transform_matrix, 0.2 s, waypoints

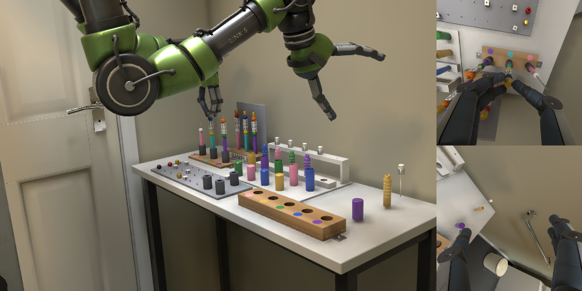R 579 -349 300, 78 -24 -58, 47 -39 79, 126, tips 0 -75 146, 12 74 147, -12 74 147. L 652 295 168, 0 -1 -100, -6 100 -1, 10, tips 0 14 145, 12 -15 147, -12 -11 146. Base. Camera -174 -952 416, 55 80 -24, 81 -58 -7
right matrix: 0.412 0.467 0.783 0.579 0.890 -0.390 -0.235 -0.349 0.195 0.794 -0.576 0.300; gripper: 0.126; thumb: 0.000 -0.075 0.146; index: 0.012 0.074 0.147; middle: -0.012 0.074 0.147
left matrix: -0.998 -0.056 0.004 0.652 -0.056 0.998 -0.014 0.295 -0.003 -0.014 -1.000 0.168; gripper: 0.010; thumb: 0.000 0.014 0.145; index: 0.012 -0.015 0.147; middle: -0.012 -0.011 0.146
base: 0.000 0.000 0.000

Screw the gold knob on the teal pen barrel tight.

right matrix: 0.412 0.467 0.783 0.578 0.890 -0.390 -0.235 -0.348 0.195 0.794 -0.576 0.300
left matrix: -0.764 -0.645 0.001 0.651 -0.645 0.764 -0.005 0.295 0.002 -0.005 -1.000 0.169; gripper: 0.012; thumb: 0.000 0.015 0.145; index: 0.012 -0.014 0.147; middle: -0.012 -0.013 0.146
